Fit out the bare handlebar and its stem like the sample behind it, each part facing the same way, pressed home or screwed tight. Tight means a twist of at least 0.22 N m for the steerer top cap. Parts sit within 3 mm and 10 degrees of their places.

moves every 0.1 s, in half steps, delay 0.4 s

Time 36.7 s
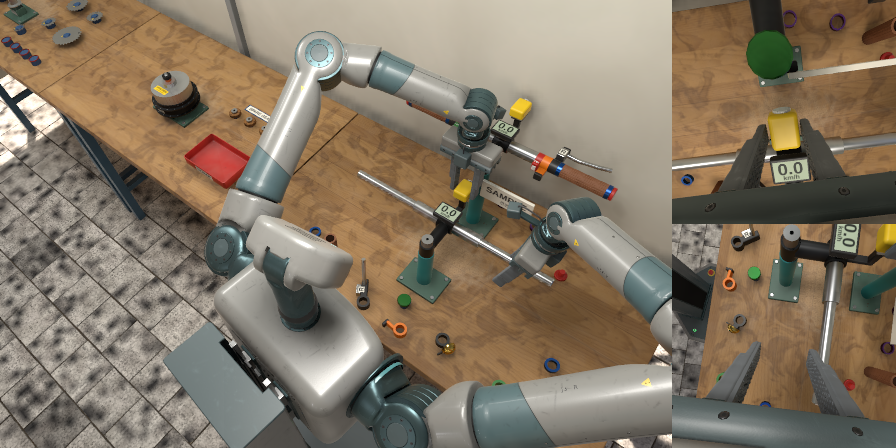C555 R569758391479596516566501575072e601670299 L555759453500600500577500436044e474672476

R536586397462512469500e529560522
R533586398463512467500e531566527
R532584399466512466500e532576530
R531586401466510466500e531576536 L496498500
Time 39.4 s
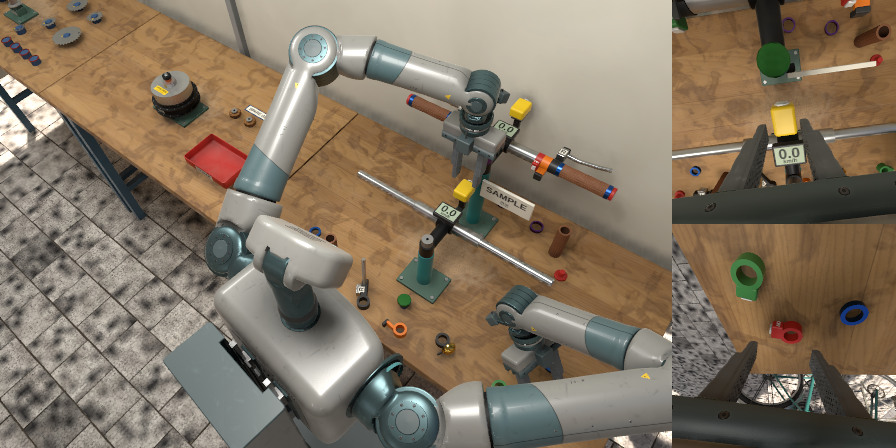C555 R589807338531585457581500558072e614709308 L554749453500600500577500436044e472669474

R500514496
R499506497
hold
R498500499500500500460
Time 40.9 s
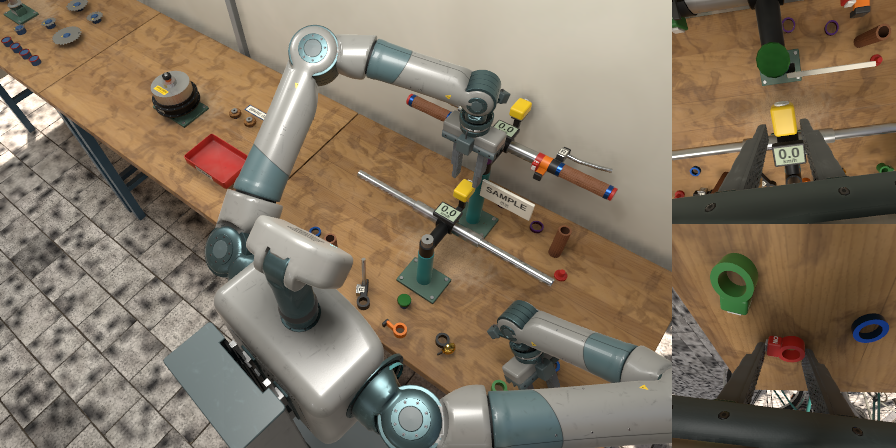C555 R591816335531585457581500558050e615716307 L555749453500600500577500436044e472668474

R497456501
R499444506504500505500
R502446514511498513500
R506454528520498522500
R509460539525496529500
R513464549531496532500
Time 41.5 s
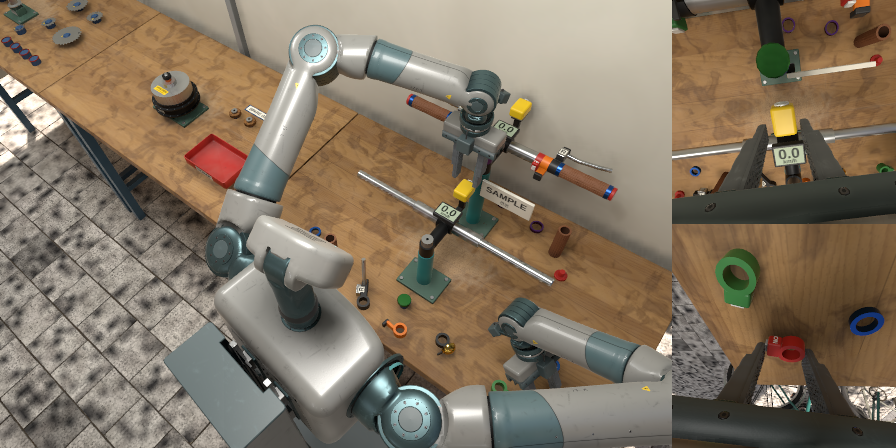C555 R591811336530585458581500558050e615713304 L555749453500600500577500436044e472668474

R513466552533496533500e484488419
R512470554533496533500
R512470554533494533500
R511472553535494532500
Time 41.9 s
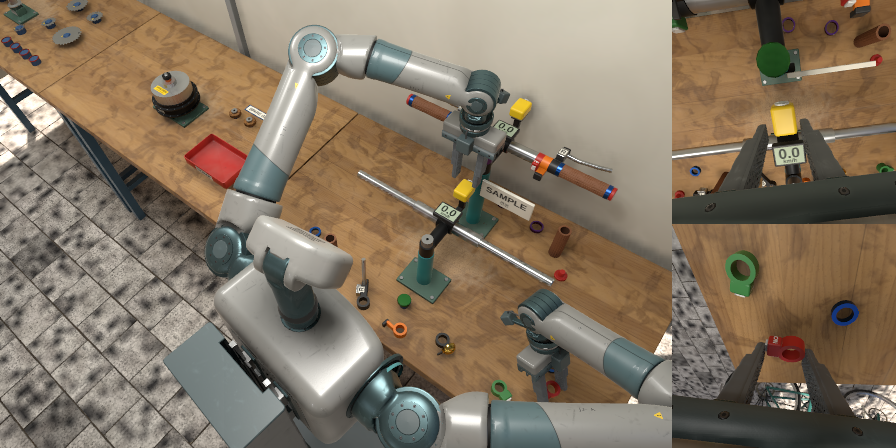C555 R593804342517594470580505560050e613708290 L555749453500600500577500436044e472668474

R512470554535494532500
R511470553535496532500
R511470553535496532500
R511470553535496532500
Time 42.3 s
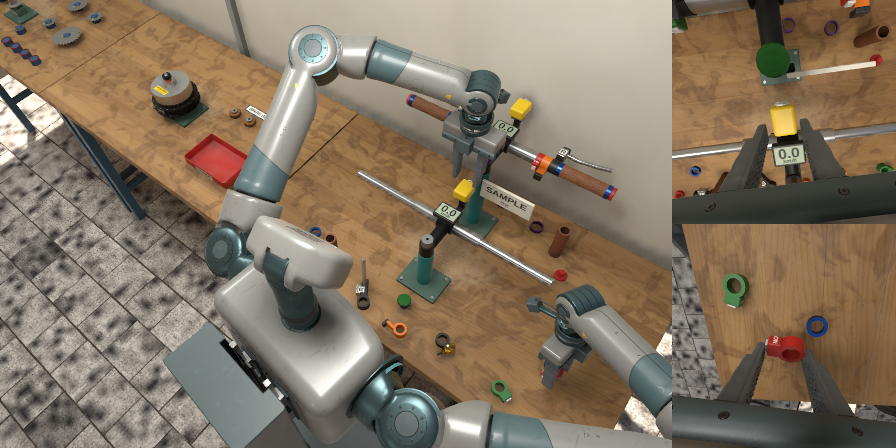C555 R595799351498599489576509564050e611709278 L555749453500600500577500436044e472668474

R511470553536496530500
R511468553536496530500
R509468552536496530500e498518490
R511468553536496530500
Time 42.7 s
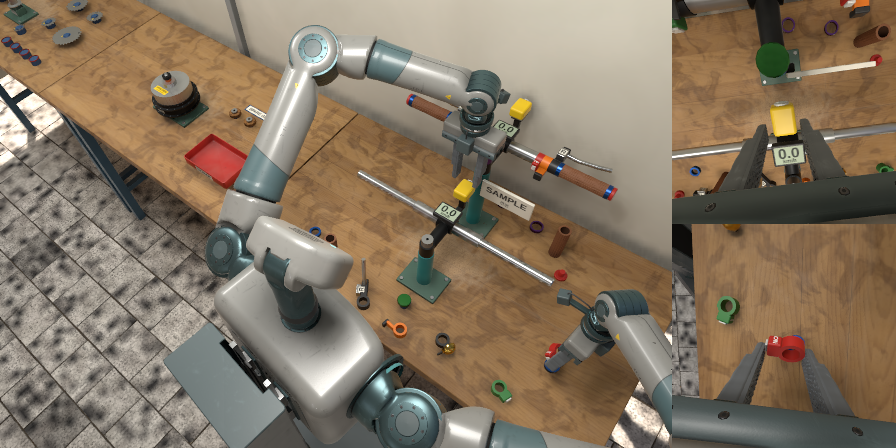C555 R597794360479597509573510568050e609712270 L555749453500600500577500436044e472668474

R510466555537496528500
R510466555537496528500
R509464557537496528500
R509464557535498527500
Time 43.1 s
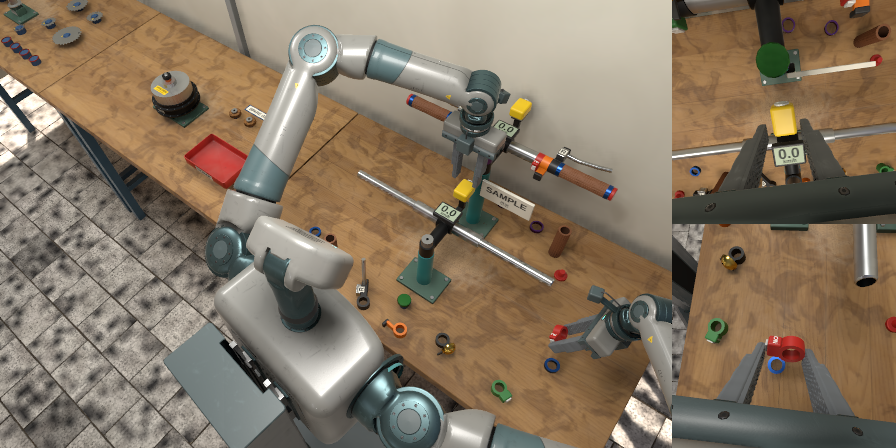C555 R599789369461588527569509572050e608715268 L555749453500600500577500436044e472668474

R509466557534498527500
R504468552531498523500
R502474544527498521500
R497480532521500516500
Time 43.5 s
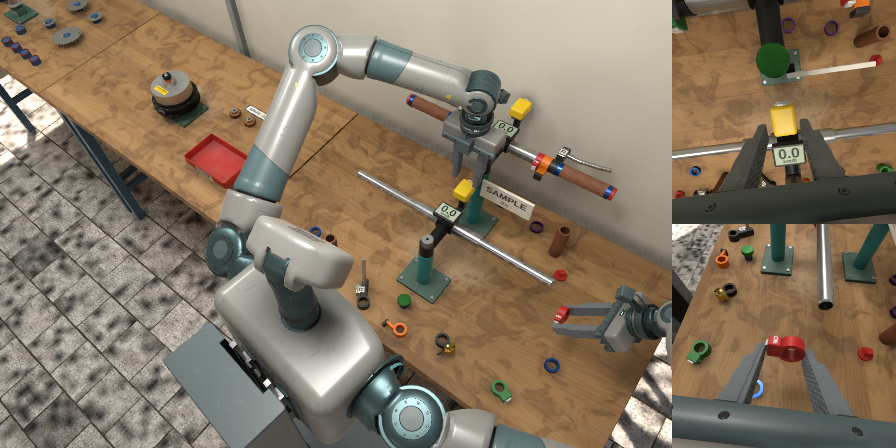C555 R601784378446572543566505575050e609720270 L555749453500600500577500436044e472668474

R493486521514500512500
R492492511
R495496506504500502500
hold
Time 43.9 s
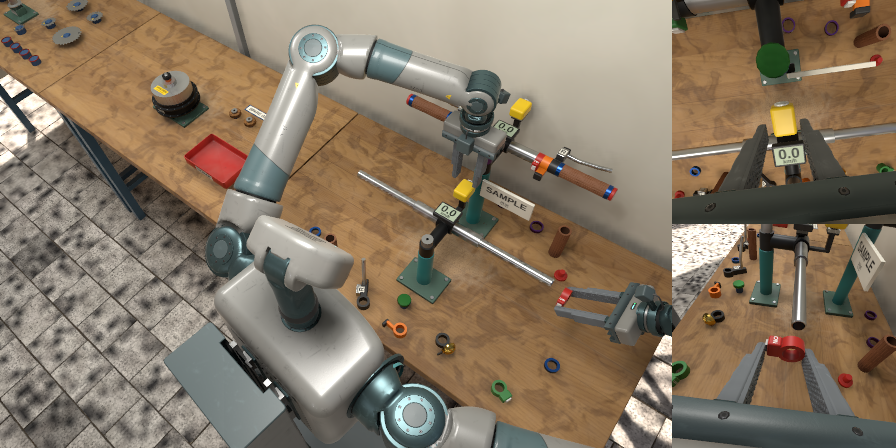C555 R602780386437557553565501576050e610725274 L555749453500600500577500436044e472668474

R497498501
hold
hold
R487498507
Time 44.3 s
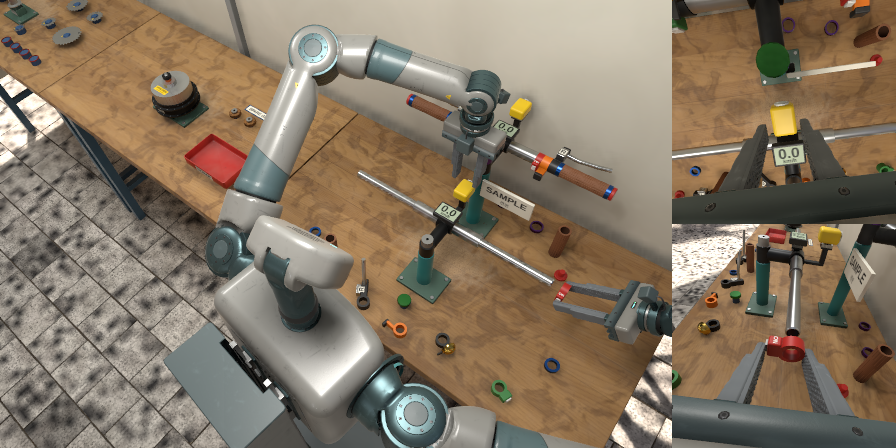C555 R602779388435553555565500576050e611726274 L555749453500600500577500436044e472668474

R478498516e504496513
R474498520e504494513
R476496517
R479498514
R483496511
R484498510
